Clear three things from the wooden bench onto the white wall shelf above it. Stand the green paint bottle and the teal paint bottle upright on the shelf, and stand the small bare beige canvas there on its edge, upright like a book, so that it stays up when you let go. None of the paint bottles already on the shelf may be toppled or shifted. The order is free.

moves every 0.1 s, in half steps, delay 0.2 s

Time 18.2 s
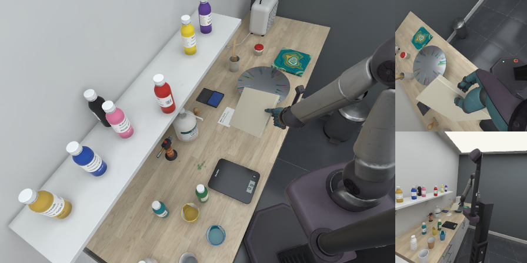C558 R557705399445553565575565511009t515532624i523556625m506556624r490542556l478542551e589582333

R462374471544496478500
R460374467546492479500
R457374461546488482500
R455376457546484485500
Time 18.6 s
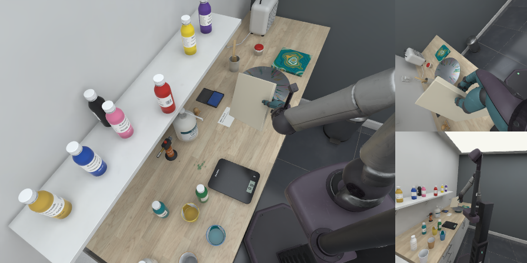C558 R550684396452544576584549524009t514533624i523556625m507557624r490543556l478542551e593579319

R455378454545480489500
R455382451543478491500
R456388447544474493500
R457392446542472495500t504520492m499493498
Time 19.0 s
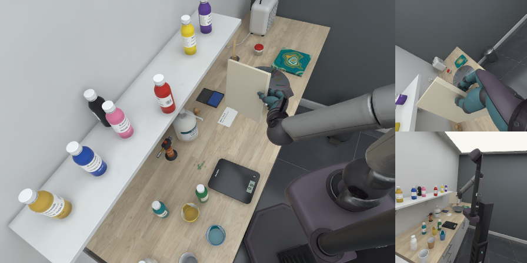C558 R542663389449529581585532542009t514533624i523556625m507557624r490543556l478542551e599578311

R456396444541468496500
R457398443538466497500
R459406444535466497500
R462416447531468498500
